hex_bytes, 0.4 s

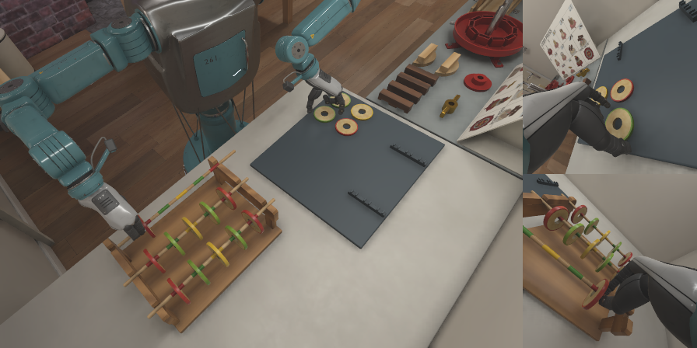R -318 636 293, 0 100 0, 71 0 -71, 0, tips 15 36 124, 17 54 125, 6 45 66. L 146 709 702, 1 100 0, -99 1 15, 52, tips 15 -1 125, 15 -93 126, 7 -43 74. Base. Camera 742, -6 83 56, 100 7 0

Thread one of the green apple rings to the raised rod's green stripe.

800800800800800800FFF80080080080080080080080080080180084980080080073D800800800800800800800800800800800800
